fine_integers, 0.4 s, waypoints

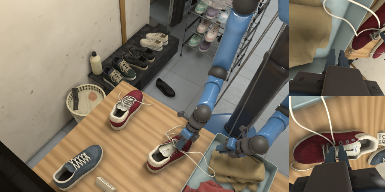R 587 28 921, 42 1 -91, 90 16 41, 13. L 437 151 910, 20 -49 -85, 48 -71 52, 12. Base. Camera 1045 342 2039, -35 -47 -81, -82 57 2
58726,2771,92083,18084,21296,4124,1272,43676,15131,90996,24815,7188,755,1237,0,0,0

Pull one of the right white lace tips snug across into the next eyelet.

61675,1068,90733,18129,21533,4513,972,43735,15100,91000,24820,7191,752,1237,5,-7,0
